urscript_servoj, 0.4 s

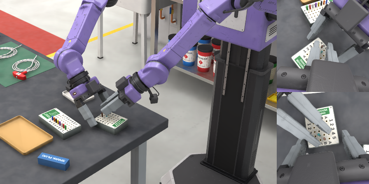R joints 93 25 53 54 142 68 67, 627 -119 875, -4 64 -76, 100 7 0, 86. L joints 117 -14 25 80 -31 12 -1, 621 -105 907, 55 -54 -64, -70 -71 0, 18. Torso joints 760. Camera 1520 756 1702, -67 -54 -51, -64 77 1
servoj([1.6271, 0.4311, 0.9228, 0.9506, 2.4832, 1.1910, 1.1703]) # right
rq_move(23) # right
servoj([2.0507, -0.2504, 0.4393, 1.4028, -0.5347, 0.2032, -0.0194]) # left
rq_move(207) # left
set_torso([0.760])

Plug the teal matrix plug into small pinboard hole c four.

servoj([1.6273, 0.4310, 0.9227, 0.9511, 2.4831, 1.1903, 1.1713]) # right
servoj([2.2453, -0.1324, 0.4875, 1.6113, -0.5448, 0.1817, -0.0188]) # left
